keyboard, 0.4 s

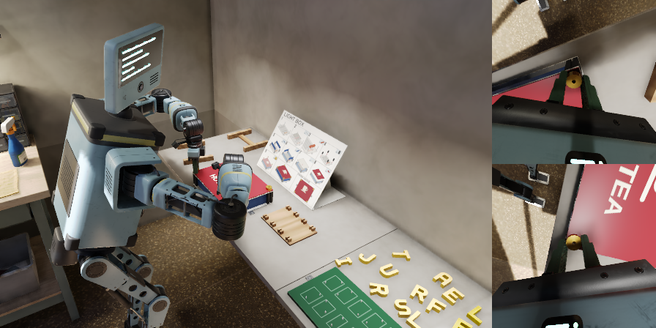R -69 891 1201, -13 97 22, 49 -13 86, 25. L -221 895 1445, -1 100 0, 2 0 100, 25. Base. Camera 1842, 0 51 86, 100 -1 0

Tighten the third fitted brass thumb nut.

R> d1 f1 e1 x25 L> e2 x9
